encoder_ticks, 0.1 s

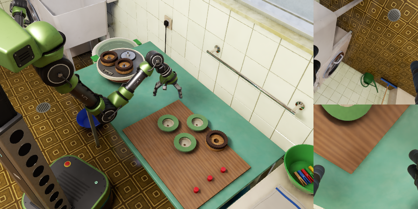R joints 21 18 106 -28 -95 -142, 535 -450 951, 1 1 -100, -35 94 0, 122, tips 0 -70 145, 12 69 147, -12 69 147. L joints 41 36 76 -30 -114 -46, 532 686 953, 33 34 -88, -94 6 -33, 126, tips 0 75 145, 12 -74 147, -12 -74 147. Torso joints 614. Base. Camera -372 -949 1981, 58 36 -73, 53 -85 0
2290,2256,3260,1728,971,435,122,0,-70,145,12,69,147,-12,69,147,2514,2463,2915,1708,755,1526,126,0,75,145,12,-74,147,-12,-74,147,614,0,0,2048

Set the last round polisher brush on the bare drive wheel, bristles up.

2384,2285,3187,1721,1011,454,121,0,-70,145,12,69,147,-12,69,147,2514,2463,2916,1708,755,1526,126,0,75,145,12,-74,147,-12,-74,147,614,0,0,2048
